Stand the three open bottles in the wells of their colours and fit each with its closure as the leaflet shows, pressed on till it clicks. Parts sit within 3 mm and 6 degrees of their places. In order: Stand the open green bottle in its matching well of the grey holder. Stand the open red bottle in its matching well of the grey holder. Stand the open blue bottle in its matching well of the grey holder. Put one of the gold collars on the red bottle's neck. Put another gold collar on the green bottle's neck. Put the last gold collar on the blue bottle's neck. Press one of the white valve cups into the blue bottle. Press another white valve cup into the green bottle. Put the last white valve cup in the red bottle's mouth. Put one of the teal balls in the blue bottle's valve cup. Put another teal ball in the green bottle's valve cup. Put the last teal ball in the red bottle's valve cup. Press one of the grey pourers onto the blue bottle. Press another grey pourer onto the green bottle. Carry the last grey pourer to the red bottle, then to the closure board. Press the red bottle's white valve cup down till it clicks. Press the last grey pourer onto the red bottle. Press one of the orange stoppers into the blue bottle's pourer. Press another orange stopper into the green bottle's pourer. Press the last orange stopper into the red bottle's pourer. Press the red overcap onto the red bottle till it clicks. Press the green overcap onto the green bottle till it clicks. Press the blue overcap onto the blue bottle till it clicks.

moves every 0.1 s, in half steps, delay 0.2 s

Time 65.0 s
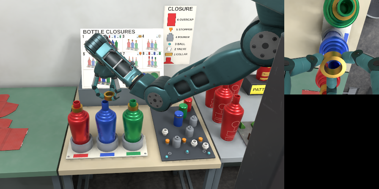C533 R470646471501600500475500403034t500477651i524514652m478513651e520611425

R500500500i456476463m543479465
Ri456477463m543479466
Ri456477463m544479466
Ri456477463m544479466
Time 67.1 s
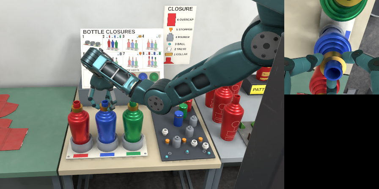C533 R469657472500600500475500403035t500476651i524514652m478513651e521613423

Rt500499500m499500500
R500500500t500499499i501500499m499500499
R500498500t500498500i501501500m499501500
R500486500t500494500i504502500m496502500
R502468501t500494500m495503500
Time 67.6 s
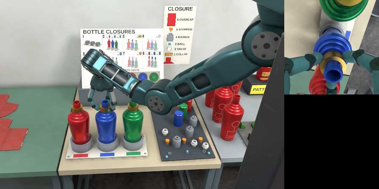C533 R469657472500600500475500403041t500473651i526515652m475514652e521613423

R502452501t500495501m497502501
R502446501i501500500
R515452499t500503501i496498500m504498500
R540466495500498500500m505497500
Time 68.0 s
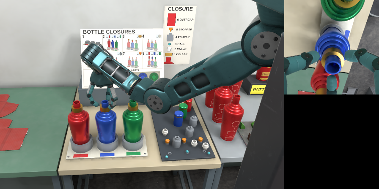C533 R470649472500600500475500403051t500467652i530517652m471517652e520611424

R568482492t500505500m505497500
R592492490500498500500t500505500i496498500m504497500
R603500489498498499500i496498500m503498500
R605506490498498499500
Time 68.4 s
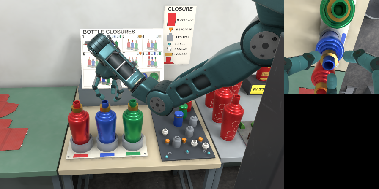C533 R480643470500600501476501403041t500471652i526515652m475514653e528619423

R606514492t500505498i494497498m507496497
R603524496t500501500i499499500m501500500
R600536499499502497500
R597544500501504498500t500498501
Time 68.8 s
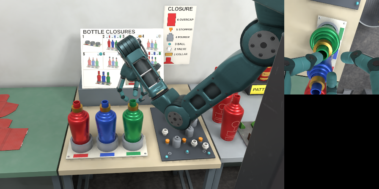C533 R506646469499600500477500403029t500477651i521512651m481511651e543629419

R594550503501506498500
R591556506501506498500
R588560509501506498500
R586562509500506500500
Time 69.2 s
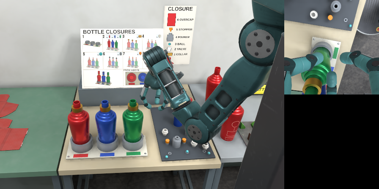C533 R524655469500600500474500403033t500475652i522512652m479512652e559636411

R584564508500508500500
R584564508501508498500
R585564506501506498500
R583566505500506500500
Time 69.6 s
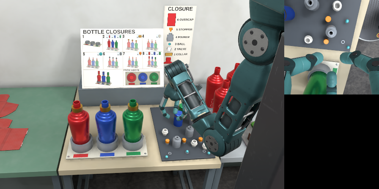C533 R543669471500600500469500405033t500475652i522513652m479512652e570639402

R575562505502506501500
R564554503503504499500
R544536502
R519516500
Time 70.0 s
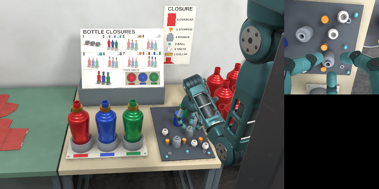C533 R560683472499600499465499406033t500475652i522513652m479512652e575639394

hold
hold
hold
R499524502
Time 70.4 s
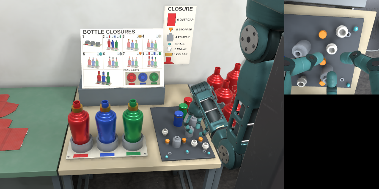C533 R564686472500600500465500406033t500475652i522513652m479512652e575639393

R499548502
R498558499
R498554499t500503500i498499500m502499500
R500544500t500505500i497498500m504497500
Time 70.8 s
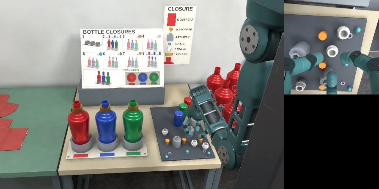C533 R564694473500600500465500406033t500475652i522513652m479512652e575639392

R500530500t500505500
R500514500t500505500i496498500m505497500
R500504500t500505500i497498500m505497500
Rt500505500i496498500
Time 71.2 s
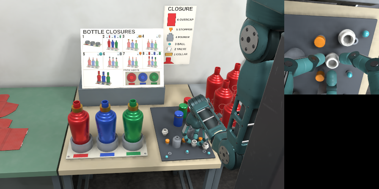C533 R564701473500600500465500406024t500480652i519511652m483510653e575639392

Rt500505500i496498500m505497500
Rt500507497i491495496m510494495
Rt500520488i474485483m527485481
Rt500532477i462478466m539478463
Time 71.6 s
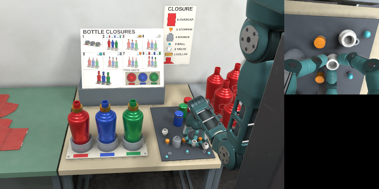C533 R564701473500600500465500406019t500484653i517510653m485509654e575639392

Rt500534474i459477461m541476459
R500490500
R500470500t500531478i462478465m538478464
R489450500t500525484i467481473m533481472
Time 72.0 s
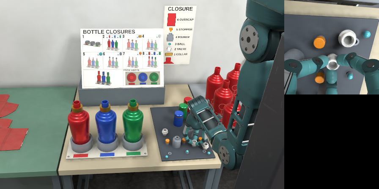C533 R564701472500600500465500406015t500486651i515509651m487508652e575639392

R470436500t500523486i469482476m531483475
R453426503498496499500t500525484i467481474m533482473
R439424504498494499500t500528481i464479469m536480468
R433424504500494500500t500531478i461478464m539478463
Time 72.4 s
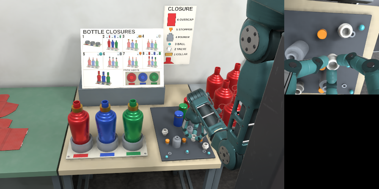C533 R560689472500600501465501406015t500486651i515509651m487508652e575639395

R429426503500494500500t500532477i460477462m540477460
R427428504497494501500
R427428504497494501500
R427428504
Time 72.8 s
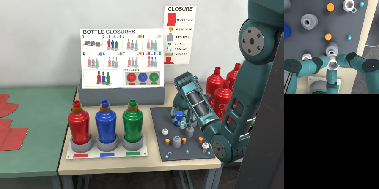C533 R543671473500600501470501405015t500486651i515509651m487508652e569638404

R425430503498494499500
R423432503
R423434501500494500500t500530479i461478465m538479464
R421436502499494502500t500525484i466481473m534482472
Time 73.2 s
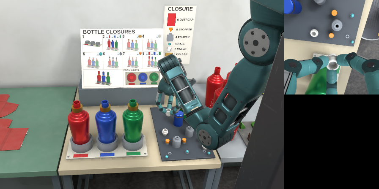C533 R529657474501600500474500404015t500486651i515509651m487508652e557634415

R417440501499494502500t500523486i469483476m531483475
R413448500500496500500m531483475
R407460499500496500500m531483475
R403474498499496502500
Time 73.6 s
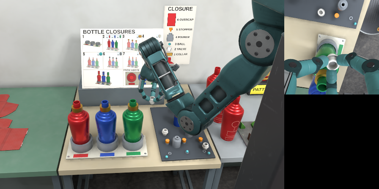C533 R511644474500600500477500403015t500486651i515509651m487508652e542627423

R400488495
R399500492t500525485i467482474m533482473
R399508492t500528482i464480469m536480468
R407512493t500531479i461478464m539479463
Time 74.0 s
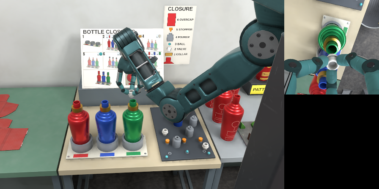C533 R489639473500600500479500402015t500486651i515509651m487508652e528618425

R422514494t500532477i460477461m540478460
R449510495499498502500m540478460
R479504499m540478460
R497500501t500530480i461478465m539479464
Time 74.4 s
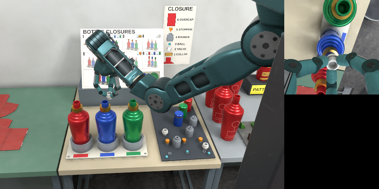C533 R471642471501600500480500402015t500486651i515509651m487507652e519610425

Rt500525484i466481472m534482472
Rt500523487i469483476m531484476
Ri469483476m531484476
R500502500i469483476m531484476
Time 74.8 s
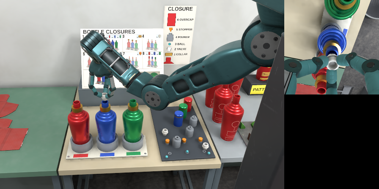C533 R469642471500600499480499402015t500486651i515509651m487508652e519610425

R498514499t500523486i469483476m531484476
R498528499503500499500i469483476m531484476
R500530500i469483476m531484476
R500528500i469483476m531484476
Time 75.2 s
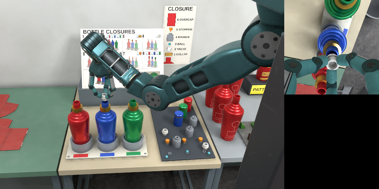C533 R469644471500600500480500402015t500485651i515509651m487508652e520611424

R500526500i469483476m531484476
R501526498t500525485i467482474m533483474
R500528500t500528481i464480469m536481469
R500524500t500532477i462478465m538478463
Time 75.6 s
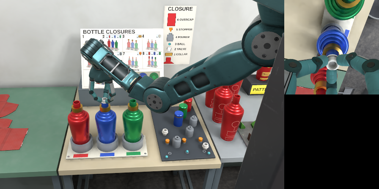C533 R469648471500600501480501402015t500485651i515509651m487507651e520612424

R500518500t500534475i460477463m540477461
R500508500
R500500500
R500494500
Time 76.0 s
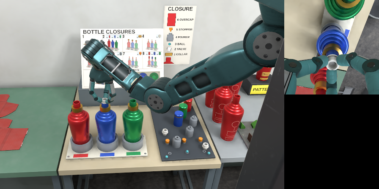C533 R469648471500600501480501402015t500485651i515509651m487507651e520612424

R500492500
Rt500530479i463479468m537479466
Rt500533476i460477463m540477461
hold
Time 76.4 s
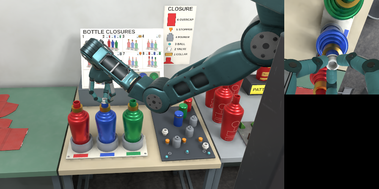C533 R469648471500600500480500402015t500485651i515509651m487507651e520612424

hold
R502500501t500526483i467481474m532481473
R502504501t500510495i487493493m513493493
Rt500499500i501500500m500500501
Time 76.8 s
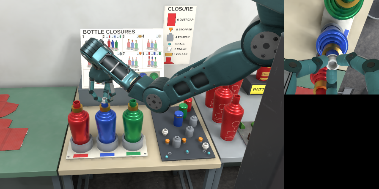C533 R469648471500600500480500402015t500485651i515509651m487507651e520612424

Rt500499500m499501500
R500500500t500499500i501501500m499501500
R498496499t500499499i501501499m499501499
R501480498t500494500i505503500m494503500
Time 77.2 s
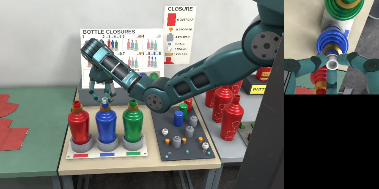C533 R469648471500600501480501402020t500483652i517510652m485509652e520612424

R505466498t500492500i506504500m493504500
R520466496i504503501
R544476496i501500501
R572492493t500500501
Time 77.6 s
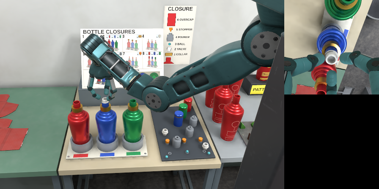C533 R471642471500600501480501402033t500475652i523513652m479512652e520612424

R596502493498502499500
R604512492
R605518490500502500500
R604524492500504500500
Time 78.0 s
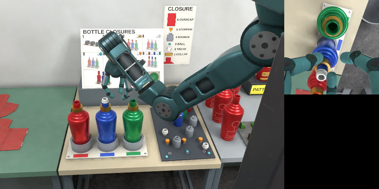C533 R490642470500600500479500402034t500475653i522513652m478513652e532622422

R602530493499504497500
R599538496499504497500
R598544498501506498500
R596546499501506498500
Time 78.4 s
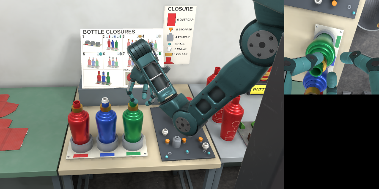C533 R512648468500600500477500403034t500475653i522513652m478513652e548631417

R596550499501506498500
R591552500500508500500
R591552500500508500500
R590554502501508498500
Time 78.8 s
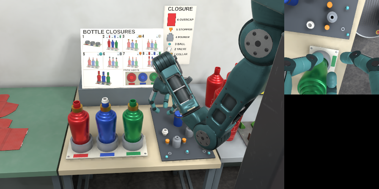C533 R533659468500600500472500404034t500475653i522513652m478513652e563637408

R590556502501508498500
R591556500500508500500
R591556500500508500500
R589556499501508498500
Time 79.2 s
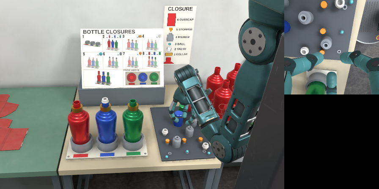C533 R553671468500600500466500406034t500475653i522513652m478513652e573639397

R587556500501508498500
R576548501503506499500
R559538499503506499500
R534522499
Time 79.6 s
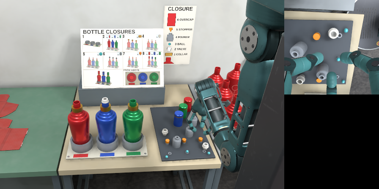C533 R573684468500600500460500408034t500475653i522513652m478513652e576639389

hold
hold
hold
R500524500
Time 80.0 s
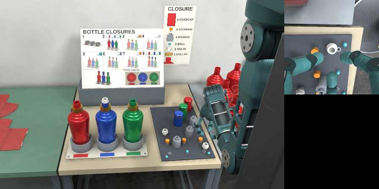C533 R576686468500600500459500409034t500475653i522513652m478513652e576639387

R500550500
R500560500498500499500
R500554500t500504500i498499500m502499500
R500544500t500506500i496497500m504498500
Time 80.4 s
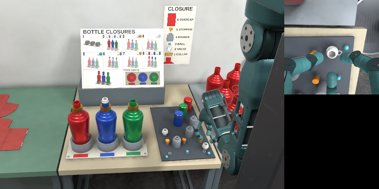C533 R576694468500600500459500409034t500475653i522513652m478513652e576639387

R500530500t500506500
R500514500t500506500i495497500m504498500
R500504500t500506500i495497500m504498500
Rt500506500m504498500
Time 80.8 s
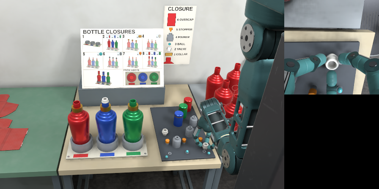C533 R576701468500600500459500409022t500483653i517510653m482510652e576639387

Rt500501499i499500499m501499500
Rt500514492i482490489m517490490
Rt500528482i467481474m532481475
Rt500536473i458476459m541476460
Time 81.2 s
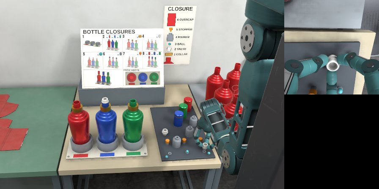C533 R576701468500600500459500409018t500485652i516509652m484509652e576639387

Rt500535474i459477461m540477462
R500488500t500534475m540477463
R499470502
R487452502500498500500
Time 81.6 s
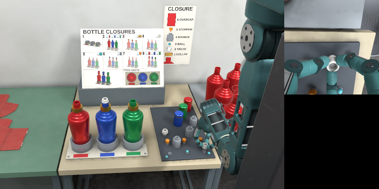C533 R576700468500600500459500409015t500487651i514508651m485509651e576639387

R465440503500494500500
R446432504500490500500
R430430505500486500500
R421430507500484500500
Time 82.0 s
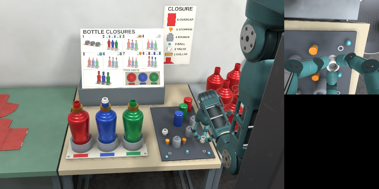C533 R569688469501600500463501407015t500487651i514508651m485509651e576639388

R419432508497486501500
R419432508497486501500
R419430508497484501500
R417430507499484502500
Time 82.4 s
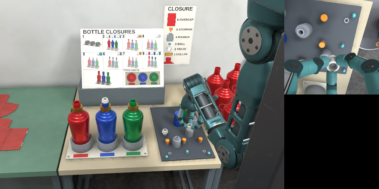C533 R552673470501600500474501404015t500487651i514508651m485509651e573639397

R417432507499486502500
R418432505498486499500
R417432507498484499500
R417436507499484502500
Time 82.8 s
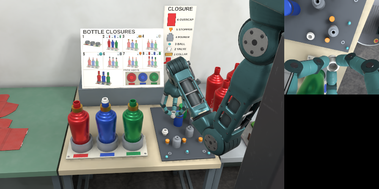C533 R534658471501600500485500401015t500487651i514508651m485509651e563637410

R415438508499486502500
R409446506500486500500
R404460507500484500500
R409478506499486502500
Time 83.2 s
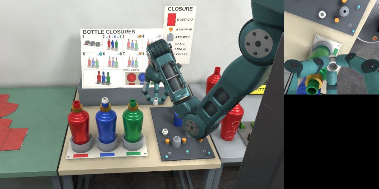C533 R514644473501600500496500400015t500487651i514508651m485509651e548630420

R420494506499488502500
R444504504499492502500
R476504502
Rt500533476i459477461m540478462
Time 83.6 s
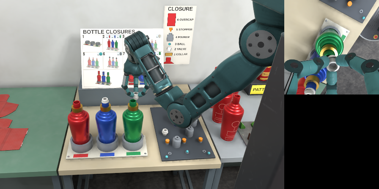C533 R497642474501600500505500400015t500487651i514508651m485509651e538625423

hold
hold
hold
R500514500
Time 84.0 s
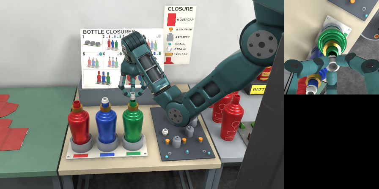C533 R497642474500600500506500400015t500487651i514508651m485509651e538625424

R502530501
R502532501
R502528501
R500524500i459478461m541478462
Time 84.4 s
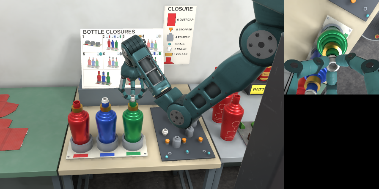C533 R497648474500600500506500400015t500487651i514508651m485509651e540626422

R501526498
R500528500i459478462m541478462
hold
R500518500
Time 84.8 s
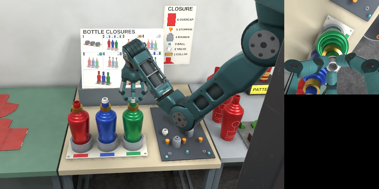C533 R497648474499600501505501400015t500487651i514508651m485509651e541627422

R500510500
R500502500
R500496500
R500494500
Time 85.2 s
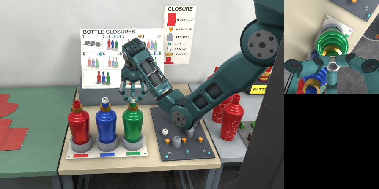C533 R497648474500600499506499400015t500487651i514508651m485509651e540627422

hold
hold
R500500500t500519489i476486484m523487485
R500504500t500501500i499500500m501500500
Rt500499500i501500500m499500500
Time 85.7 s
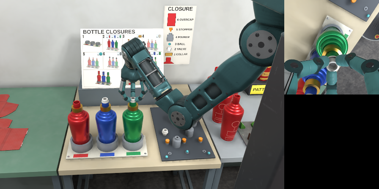C533 R497648474500600500505500400015t500487651i514508651m485509651e540626422

R501502498t500499500i501501500m499501500
Rt500499499i501501499m499501499
R500496500t500498499i502501500m498501500
R500480500t500491499i506503500m494503500
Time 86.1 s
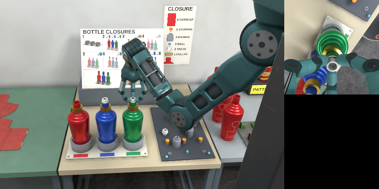C533 R497648474500600500505500400021t500484652i517510651m482510651e541627422

R502464501t500490500i506503501m494503501
R511462504t500493501i504502501m497502501
R526472509t500498501m500500501
R551490518
